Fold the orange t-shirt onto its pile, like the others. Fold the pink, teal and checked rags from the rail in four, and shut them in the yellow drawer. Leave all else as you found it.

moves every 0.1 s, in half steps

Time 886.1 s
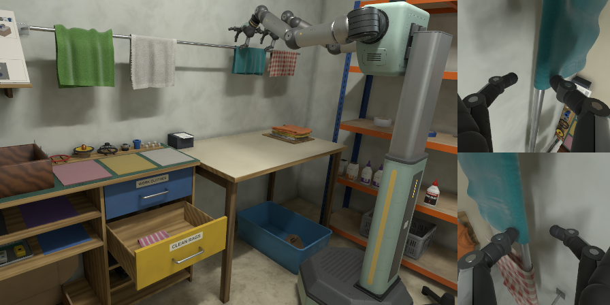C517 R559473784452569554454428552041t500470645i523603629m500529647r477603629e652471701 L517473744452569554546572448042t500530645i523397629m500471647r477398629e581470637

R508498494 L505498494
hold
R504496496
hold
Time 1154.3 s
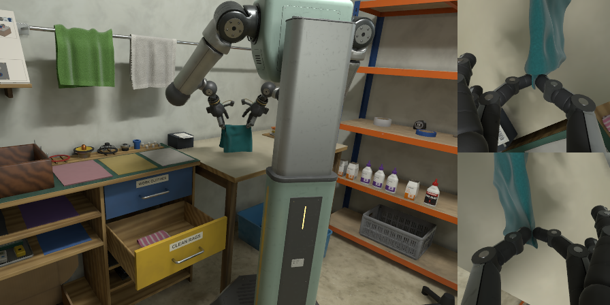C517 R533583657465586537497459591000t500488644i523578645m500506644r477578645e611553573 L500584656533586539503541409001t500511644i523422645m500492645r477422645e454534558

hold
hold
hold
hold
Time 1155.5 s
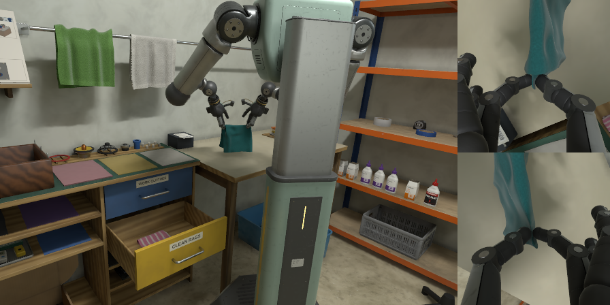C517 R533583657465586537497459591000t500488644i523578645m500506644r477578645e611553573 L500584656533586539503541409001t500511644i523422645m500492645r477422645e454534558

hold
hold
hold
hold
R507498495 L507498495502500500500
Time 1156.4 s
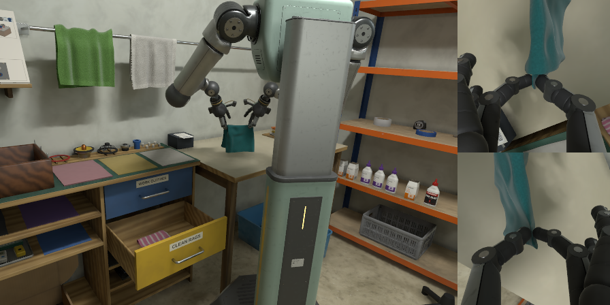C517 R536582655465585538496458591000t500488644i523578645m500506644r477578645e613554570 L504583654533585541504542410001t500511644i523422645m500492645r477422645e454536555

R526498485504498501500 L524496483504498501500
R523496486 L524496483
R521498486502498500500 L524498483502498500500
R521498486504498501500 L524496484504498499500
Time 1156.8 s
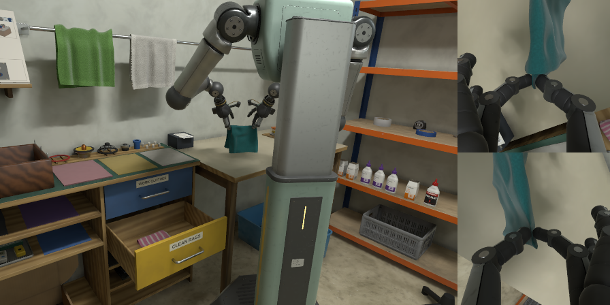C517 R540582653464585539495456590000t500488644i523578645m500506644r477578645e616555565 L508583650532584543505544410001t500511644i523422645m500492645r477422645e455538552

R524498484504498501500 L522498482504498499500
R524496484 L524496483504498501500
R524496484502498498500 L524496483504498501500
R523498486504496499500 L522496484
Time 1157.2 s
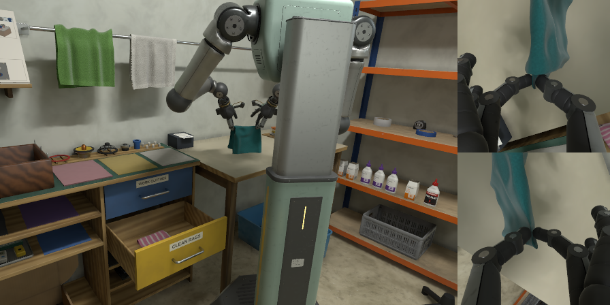C517 R545581649463583541494454588000t500488644i523578645m500506644r477578645e619555560 L513583647531583546507547412001t500511644i523422645m500492645r477422645e456539548

R523498486 L522498482502498500500
R523498486504498501500 L524498483504498501500
R522498484504498501500 L524496483504498501500
R524496484 L524496483504498501500
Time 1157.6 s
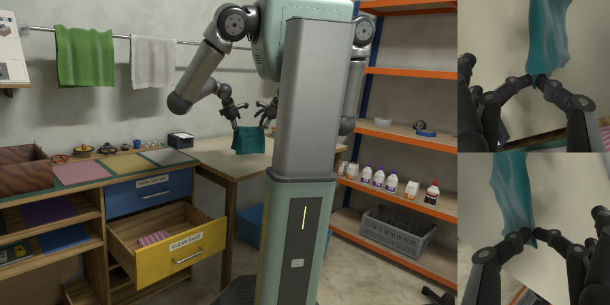C517 R550581647462582542492451587000t500488644i523578645m500506644r477578645e623556556 L518582643530582549508549413001t500511644i523422645m500492645r477422645e458541545

R524496484502498500500 L524496484
R521498486504498501500e521498486 L522498482502498498500
R521498486504498501500e525498489 L522496482504498499500
R521498486504498501500 L522496484504498501500
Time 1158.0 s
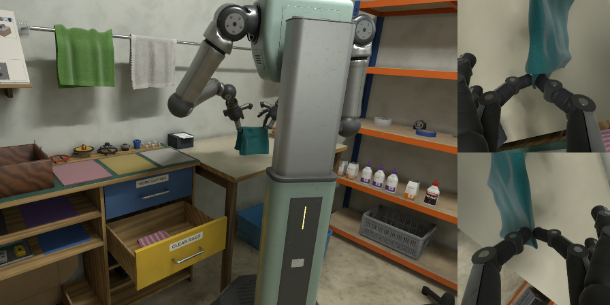C517 R554581644461581544491449586000t500488644i523578645m500506644r477578645e626555552 L522582640530581551509551414001t500511644i523422645m500492645r477422645e459543541

R522498484502498500500 L522496482504498501500
R522498484502496500500 L522498482
R521496486504498501500 L522498482504498501500
R523498486504498499500 L522498484
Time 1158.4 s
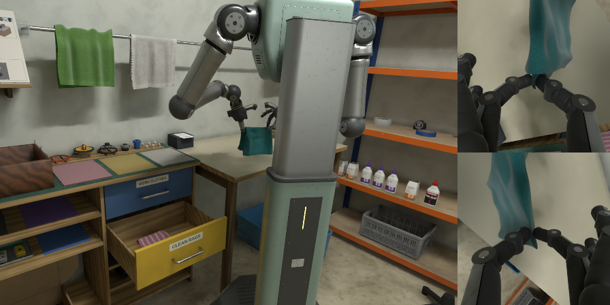C517 R559580641460580545489448584000t500488644i523578645m500506644r477578645e630555547 L527582637529580553510553416001t500511644i523422645m500492645r477422645e461544538

R523498486 L524496484504498501500
R524498484502498500500 L524498484504498501500
R522496484504498501500 L522498482504498499500
R519498486504498501500 L520496482504498499500
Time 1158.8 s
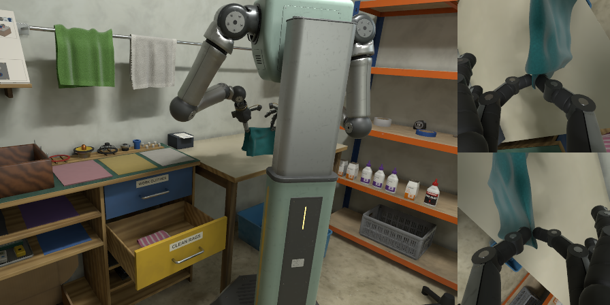C517 R564580638459579546488445583000t500488644i523578645m500506644r477578645e634554543 L532581634528578556512555417001t500511644i523422645m500492645r477422645e462545534

R519498486504498501500 L522496482504498501500
R522498484 L524496484504498501500
R523498486502498500500 L522498482
R521498486504496501500 L522498482504498499500
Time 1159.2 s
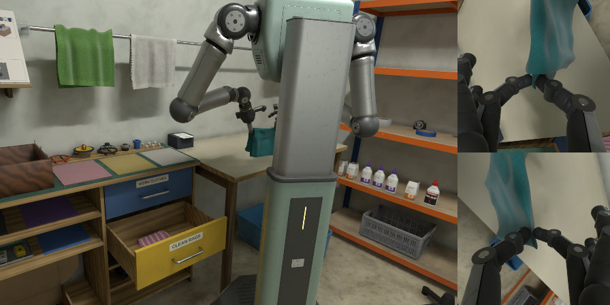C517 R568580636458578547488444582000t500488644i523578645m500506644r477578645e638552539 L536581631527577558512557419001t500511644i523422645m500492645r477422645e463546531

R521496486504496499500 L522496484
R522496484 L522496484504496501500
R521496486502498500500 L522496484
R522498484504498501500 L522496482504498501500
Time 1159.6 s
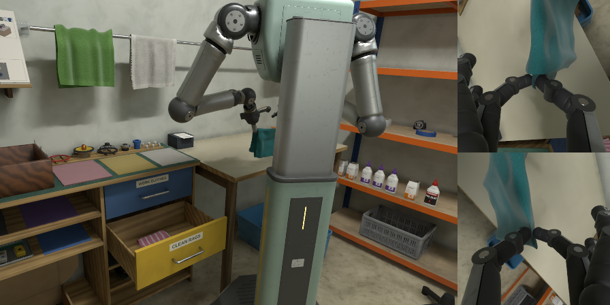C517 R572579633457577548486442580000t500488644i523578645m500506644r477578645e643550535 L541580627526576560514558420001t500511644i523422645m500492645r477422645e462545530

R521498486504498501500 L522496484504498499500
R519498486504498501500 L518498483504498501500
R517498487 L517498485504498501500
R514498491502498500500 L513498488
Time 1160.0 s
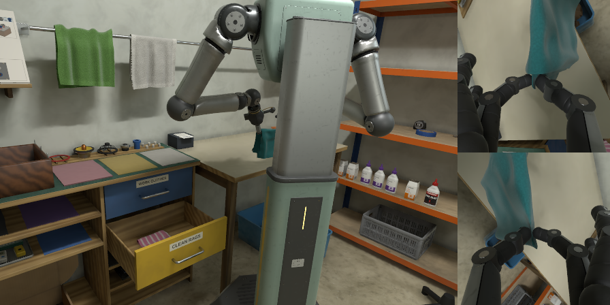C517 R577579630456575549485440578000t500488644i523578645m500506644r477578645e647548530 L545580624525574562515561422001t500511644i523422645m500492645r477422645e460544532

R510498492 L508498491
L505498495
hold
hold
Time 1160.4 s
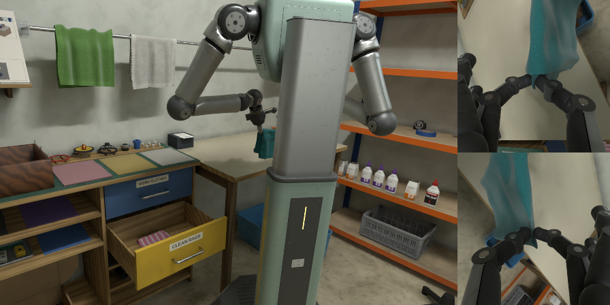C517 R578579629456575549484439578000t500488644i523578645m500506644r477578645e648547529 L547580623525574563515561422001t500511644i523422645m500492645r477422645e460544533

hold
hold
hold
B499504503
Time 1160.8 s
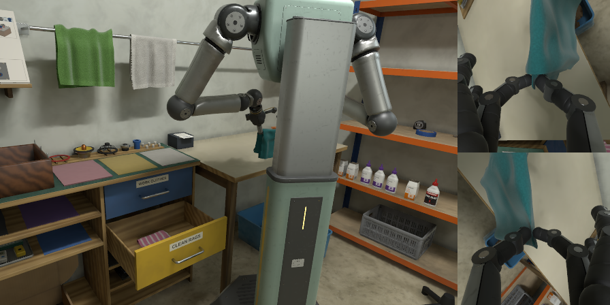C517 R578579629456575549484439578000t500488644i523578645m500506644r477578645e648547529 L547580623525574563515561422001t500511644i523422645m500492645r477422645e460544533

B497512510
R498498498 B494523519
B490533528
B487542536
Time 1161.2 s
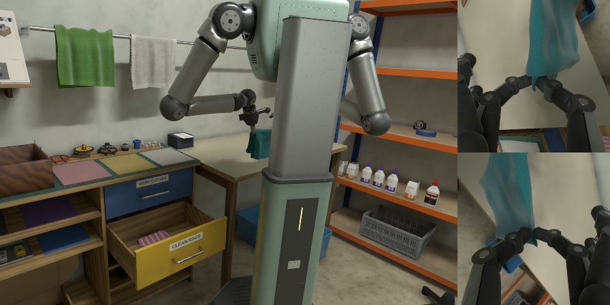C517 R569579627453575547481440577000t500488644i523578645m500506644r477578645e640547529 L538580620522574563518561423001t500511644i523422645m500492645r477422645e451544523

B485550542
B483556547
B481560552
B480562554
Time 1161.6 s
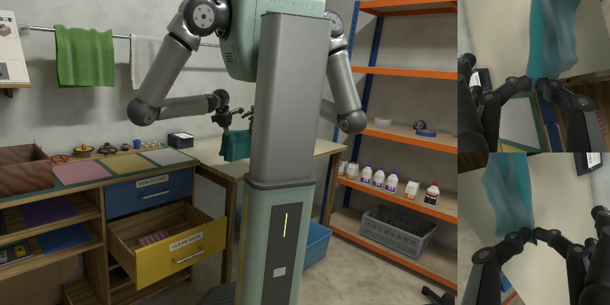C517 R534579615448575541471440574000t500488644i523578645m500506644r477578645e617547527 L504580603514574566528561426001t500511644i523422645m500492645r477422645e431544495

B480564555
B479564556
B480562555
B482558550
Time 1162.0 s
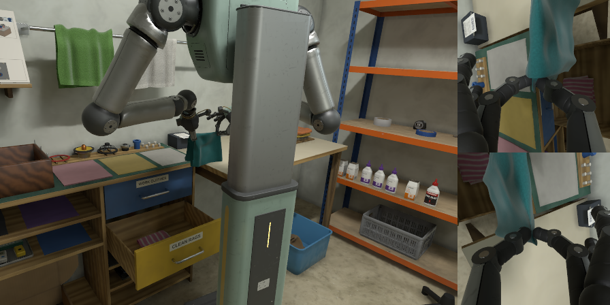C517 R494579593442575531459440568000t500488644i523578645m500506644r477578645e591547521 L467580577503574567540561432001t500511644i523422645m500492645r477422645e413544458

B484554546
B485548541
B488538533
B491530526
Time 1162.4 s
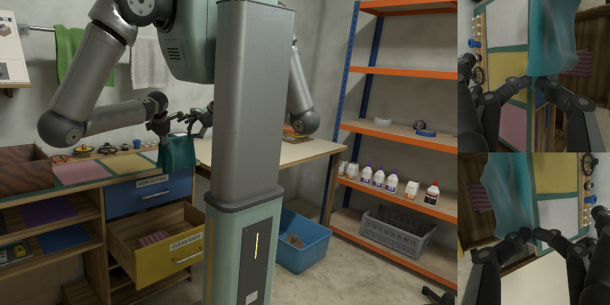C517 R465579571438575524450439562000t500488644i523578645m500506644r477578645e572547513 L440580551494574567549561438001t500511644i523422645m500492645r477422645e404544429

B494520518
B497510509
hold
hold
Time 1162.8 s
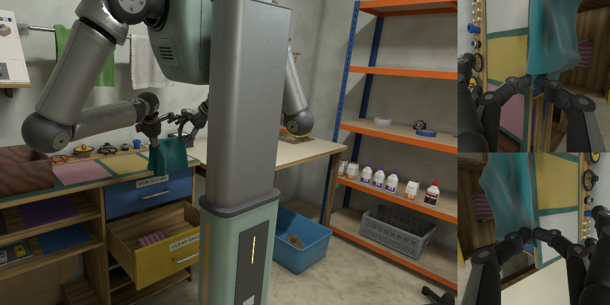C517 R457579563437575521448439560000t500488644i523578645m500506644r477578645e567547511 L432580542491574567552561440001t500511644i523422645m500492645r477422645e402544421

hold
hold
hold
hold
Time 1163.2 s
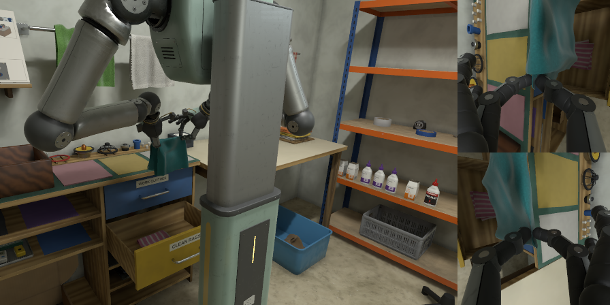C517 R457579564437575521448439560000t500488644i523578645m500506644r477578645e567547511 L433580542490574567552561440001t500511644i523422645m500492645r477422645e402544421

hold
hold
hold
hold
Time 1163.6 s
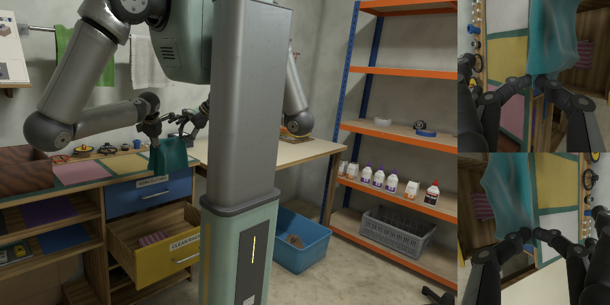C517 R457579563437575521448439560000t500488644i523578645m500506644r477578645e567547511 L433580542490574567552561440001t500511644i523422645m500492645r477422645e402544421

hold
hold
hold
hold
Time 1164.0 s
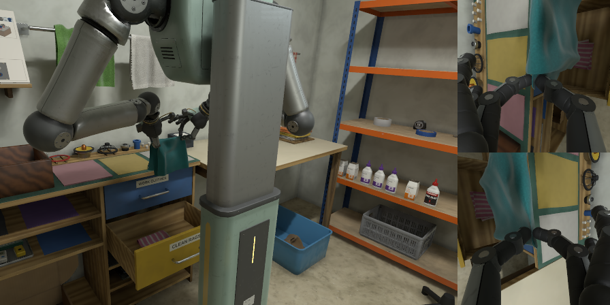C517 R457579563437575521448439560000t500488644i523578645m500506644r477578645e567547511 L433580542490574567552561440001t500511644i523422645m500492645r477422645e402544421

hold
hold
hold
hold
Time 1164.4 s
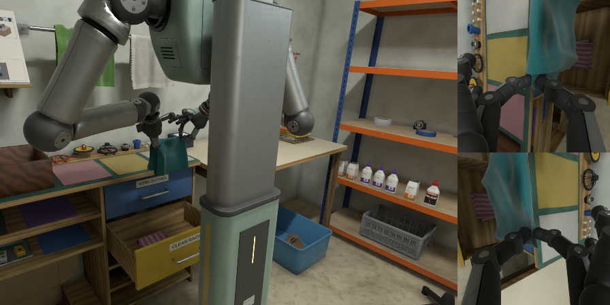C517 R457579563437575521448439560000t500488644i523578645m500506644r477578645e567547511 L433580542490574567552561440001t500511644i523422645m500492645r477422645e402544421

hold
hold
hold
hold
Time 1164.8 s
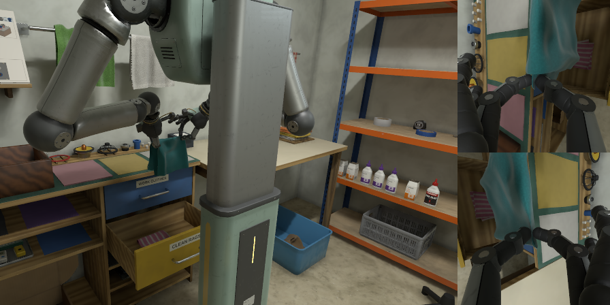C517 R457579563437575521448439560000t500488644i523578645m500506644r477578645e567547511 L433580542490574567552561440001t500511644i523422645m500492645r477422645e402544421

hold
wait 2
R501504499 L501502499
R501512499e499512501 L501512499e500512500
R501522499e499526504 L501522499e500526500
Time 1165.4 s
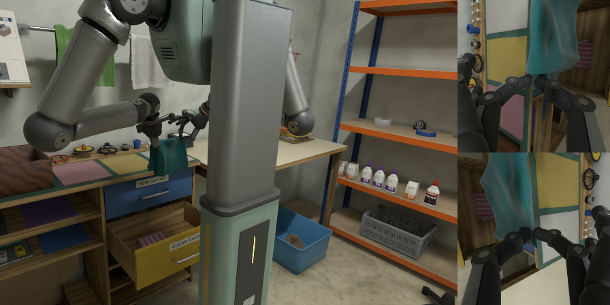C517 R457580563437575521448440560000t500488644i523578645m500506644r477578645e567548510 L433581542490574567552561440001t500511644i523422645m500492645r477422645e402545421

R501530499e499536504 L501530499e500536500
R501538499e499540499 L501538499e500540500
R501548499e500542494 L501550499e501542499
R501550499e501540493 L501550499e501542499
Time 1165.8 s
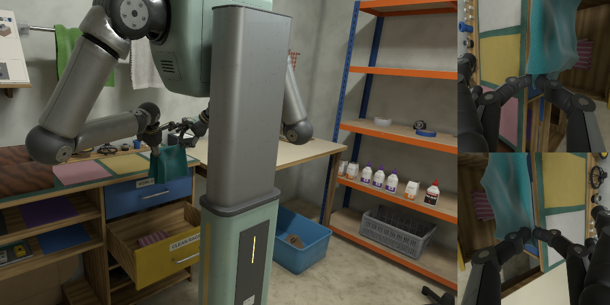C517 R457589564437575521448439560000t500488644i523578645m500506644r477578645e567556510 L433590542490574567552561440001t500511644i523422645m500492645r477422645e402553421

R501546499e500542497 L501544499e500542500
R501542499e499542499 L501540499e500542500
R501538499e499542501 L501538499e500542500
R501540499e499542501 L501540499e500542500
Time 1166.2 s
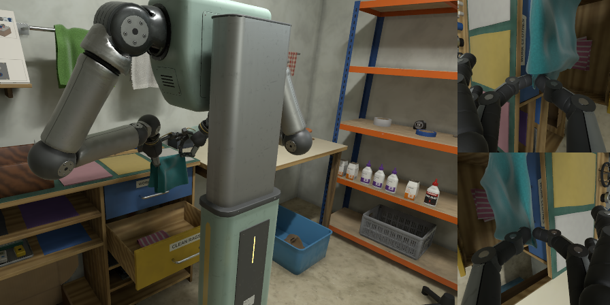C517 R457599563437575521448439560000t500488644i523578645m500506644r477578645e567565509 L433600542490574567552561440001t500511644i523422645m500492645r477422645e402562421

R501540499e500542500 L501540499e500542500
R501542499e500542500 L501542499e500542500
R501538499e500542503 L501538499e500542500
R501540499e499542501 L500540497e500542500
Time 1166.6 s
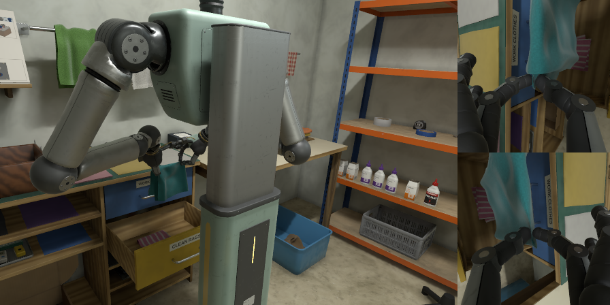C517 R457607564437575521448439560000t500488644i523578645m500506644r477578645e567574510 L433608542491574567552561440001t500511644i523422645m500492645r477422645e402572421

R501542499e500542500 L500540500e500542500
R501542499e500542500 L501542499e500542500
R501540499e500542500 L501540499e500542500
R501538499e499542501 L501538499e501540499
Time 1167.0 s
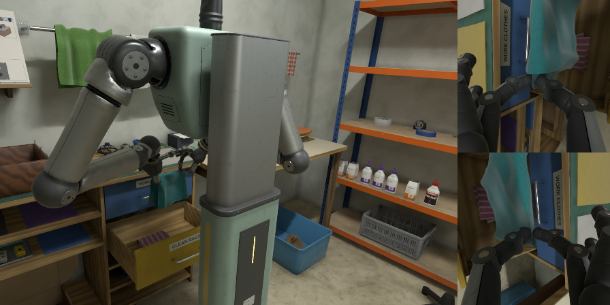C517 R457617564437575521448439560000t500488644i523578645m500506644r477578645e567583509 L433618542490574567552561440001t500511644i523422645m500492645r477422645e402581421

R500538497e499542501 L501538499e500542500
R501540499e499542501 L501540499e500542500
R501542499e500542500 L500542497e500542500
R501540499e500542500 L500540497e500542500
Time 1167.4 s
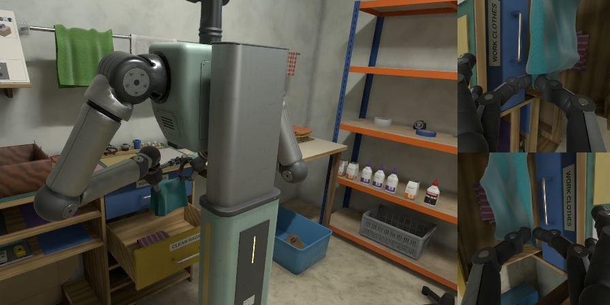C517 R457626563437575521448439560000t500488644i523578645m500506644r477578645e567593509 L433627542490574567552561440001t500511644i523422645m500492645r477422645e402590421

R501538499e499542504 L501536499e500542500
R500532500e499544510 L500530500e500542500
R500522500e498536511 L500522500e500536500
R501510499e499520507 L501512499e500520500
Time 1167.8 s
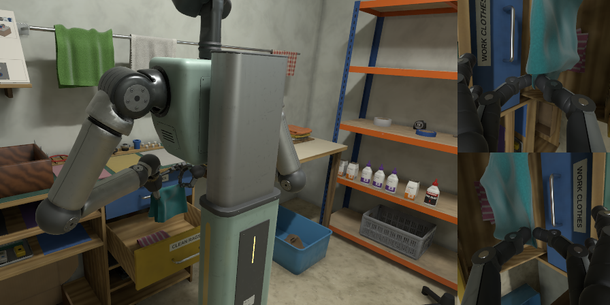C517 R457633563437575521448439560000t500488644i523578645m500506644r477578645e567601511 L432634542490574567552561440001t500511644i523422645m500492645r477422645e402598421

hold
hold
hold
hold
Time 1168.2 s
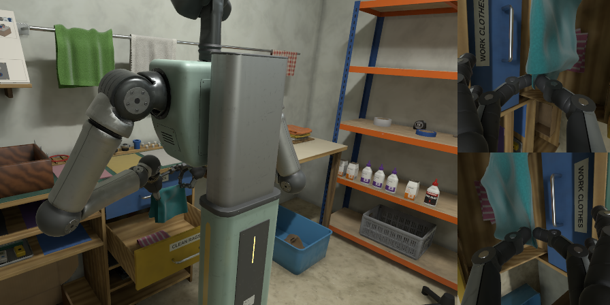C517 R457634563437575521448439560000t500488644i523578645m500506644r477578645e567602511 L433635542490574567552561440001t500511644i523422645m500492645r477422645e402599421

hold
R499506499499500499500 L501506499499500499500
R499514499498500496500 L501514499497500497500
R500520497497500495500 L500520497497500495500
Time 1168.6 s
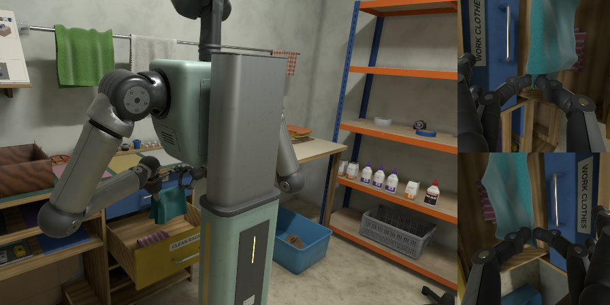C517 R457636563439576520446441561000t500488644i523578645m500506644r477578645e567602512 L433637542492575566553559439001t500511644i523422645m500492645r477422645e403600420

R500524497495502493500 L501524496495500493500
R500526497495502493500 L501524496493500493500
R500526497495500493500 L501526496493500493500
R500526497495500493500 L501526496495500493500
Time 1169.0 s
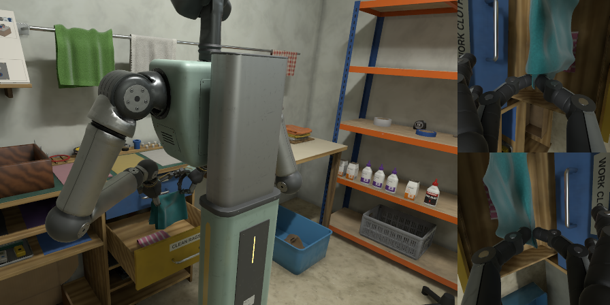C517 R457642563443580517444446563000t500488644i523578645m500506644r477578645e564603513 L433642541495578562556554436001t500511644i523422645m500492645r477422645e408602419

R500526497494500492500 L501526496495500493500
R500526497494502492500 L501526496494500495500
R500526497495502493500 L503526497494500495500
R501526496495500493500 L501526496493500493500
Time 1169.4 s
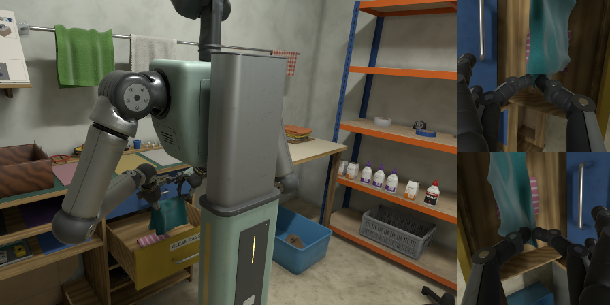C517 R457648562447584514442452566000t500488644i523578645m500506644r477578645e562605514 L433649541499581558558548434001t500511644i523422645m500492645r477422645e412603419

R501526496495500493500 L501526496494500492500
R500524497495502493500 L501526496495500493500
R501524496495500493500 L501526496494500495500
R501526496494500492500 L501526496493500493500
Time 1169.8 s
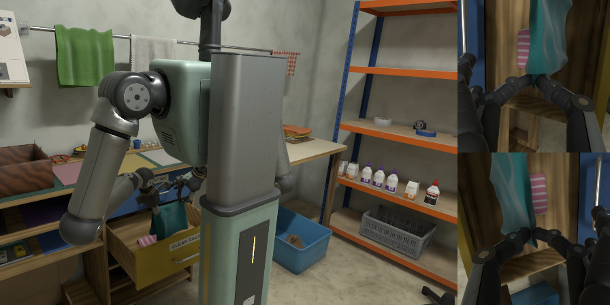C517 R457654562452587511439458567000t500488644i523578645m500506644r477578645e559606516 L433654540503584555560542432001t500511644i523422645m500492645r477422645e416605420

R501526496494500492500 L501526496493500493500
R501526496494502492500 L501526496492500491500
R503526497492502491500 L503526497492500491500
R503526497492500488500 L503524497491500492500
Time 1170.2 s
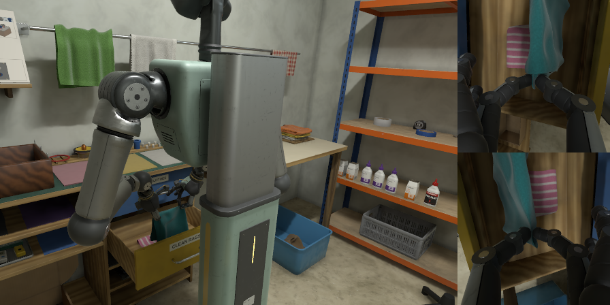C517 R457660561458591507437466570000t500488644i523578645m500506644r477578645e554607517 L433660539509586550563534430001t500511644i523422645m500492645r477422645e419606423

R503526497494500489500 L503524497491500492500
R503526497492500491500 L501526496491500492500
R504526496492500491500 L504526496491500492500
R501524496492502491500 L504526496490500491500e503504524
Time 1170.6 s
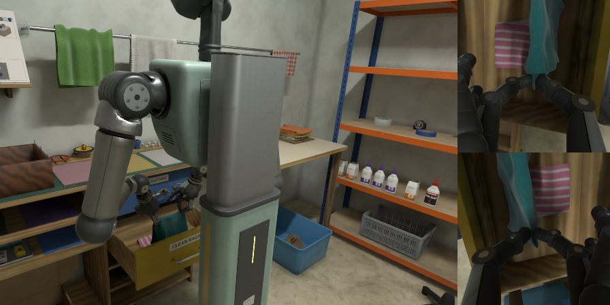C517 R458666560465594502435475572000t500488644i523577645m500506644r477578645e548609519 L434666539514589544565525428001t500511644i523422645m500492645r477422645e422608427

R504526496491502489500 L504524496490500491500
R504524496492500491500 L501522496491500492500
R502520494494500492500 L503520497493500493500
R503516497495500493500 L505516497494500495500
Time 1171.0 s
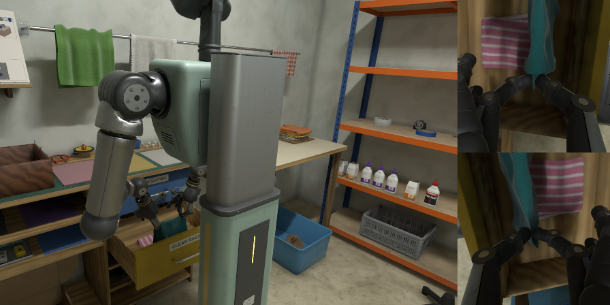C517 R458671560472596497434483573000t500488644i523577645m500506644r477578645e543610520 L435671538519591538566517426001t500511644i523422645m500492645r477422645e423608432

R503510497497500495500 L503512497
R501506499 L501506499499500499500
hold
hold
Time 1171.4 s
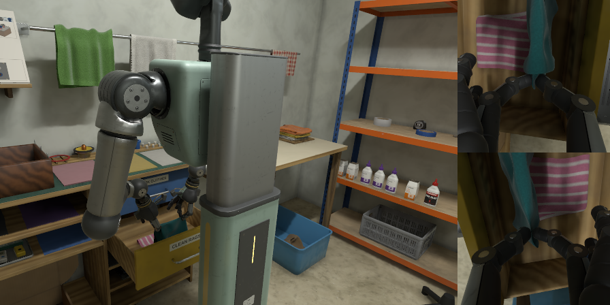C517 R459672560474596496434485574000t500488644i523577645m500506644r477578645e541610520 L435673538520591536566515426001t500511644i523422645m500492645r477422645e423608433

R501498499
hold
hold
L500498500
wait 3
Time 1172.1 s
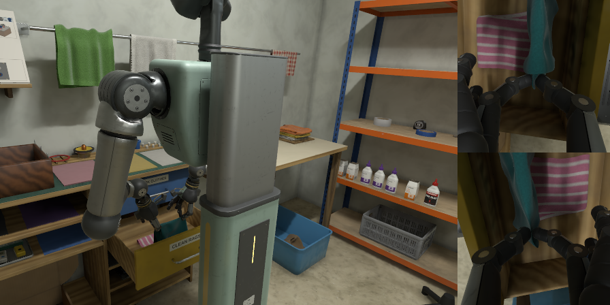C517 R459672560474596496434485574000t500488644i523577645m500506644r477578645e541610520 L435673538520591536566515426001t500511644i523422645m500492645r477422645e423608433

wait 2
R500504500 L499506501
R499512501499500499500 L496512502500500497500
R496518504 L495516503
R495518506497500500500 L493518505499500499500
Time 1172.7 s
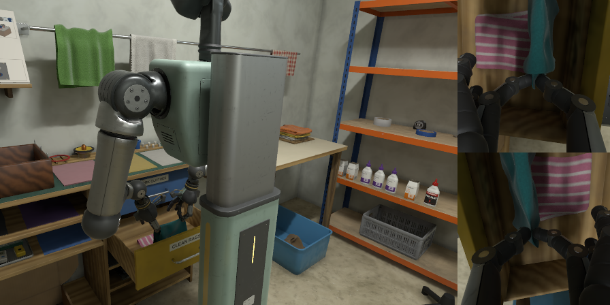C517 R458674560474597495434486574000t500488644i523577645m500506644r477578645e541610522 L434675539521591536566514426001t500511644i523422645m500492645r477422645e422608434

R495518506496500499500 L495520506499500499500
R493518507 L495518506499500499500
R491516508 L491518508
R491516508 L489516509
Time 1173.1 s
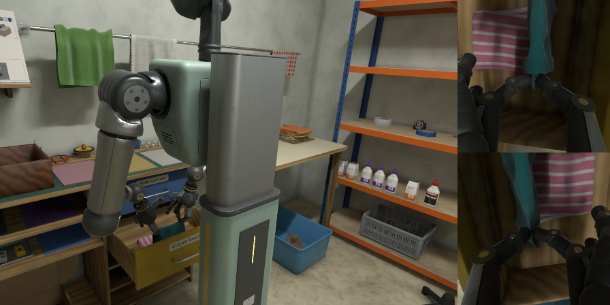C517 R457678562475597493434488574000t500488644i523577645m500506644r477578645e540610525 L433679540522591535566512426001t500511644i523422645m500492645r477422645e422608437

R489514509 L491514510
R489514512 L491512510
R488514513 L488512513
R488512513501500501500 L488512513
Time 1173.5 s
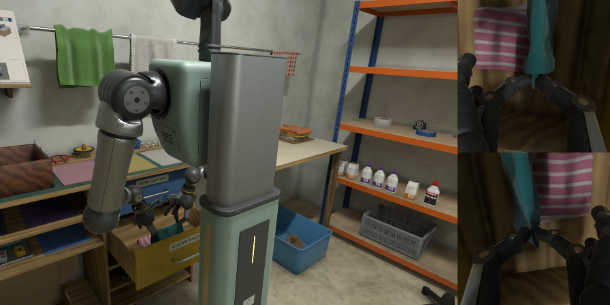C517 R455682564475597493434488574000t500488644i523577645m500506644r477578645e539609528 L430682543522591535566512426001t500511644i523422645m500492645r477422645e420608440

R489512512 L489512512501500501500
R488514513501500501500 L488512511
R487514512503500503500 L488514511501498501500
R488514511 L488514513503498503500
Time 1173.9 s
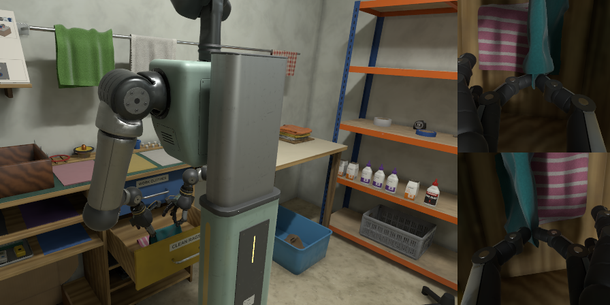C517 R451686568474596494434486574000t500488644i523578645m500506644r477578645e538609532 L427686546522591536566513426001t500511644i523422645m500492645r477422645e419608443

R489512512 L489514512503500503500
R489512512503500503500 L488512511
R489514509 L488512511503500503500
R491514510 L489514512
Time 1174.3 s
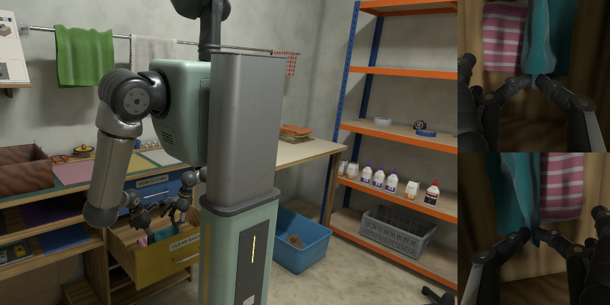C517 R449689570473596496434485574000t500488644i523577645m500506644r477578645e537609534 L425689549520590538566516427001t500511644i523422645m500492645r477422645e418607446

R488514511503500503500 L488514511
R487514512 L488512513503500503500
R489514512502500504500 L489512512
R488512511 L491514510
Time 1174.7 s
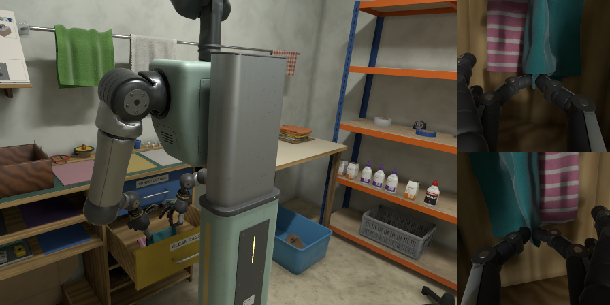C517 R446692573471596497434482573000t500488644i523578645m500506644r477578645e535608537 L422692552519590539566518427001t500511644i523422645m500492645r477422645e417607449

R489514512501500501500 L489514512503500503500
R487514512503500503500 L488514511
R488514511 L488514511503500503500
R491512510503500503500 L488512511
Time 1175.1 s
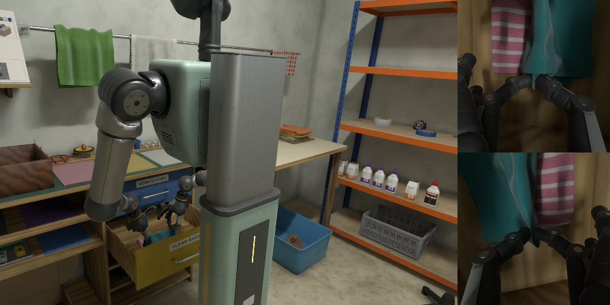C517 R444696576470595498434481573000t500488644i523577645m500506644r477578645e532608539 L420695554518590540565519427001t500511644i523422645m500492645r477422645e417606452

R491514510503500503500 L489512512503500503500
R491514510503502503500 L489512512503500503500
R488514511503500503500 L491514510503500503500
R488514511503500503500 L488512511504500504500
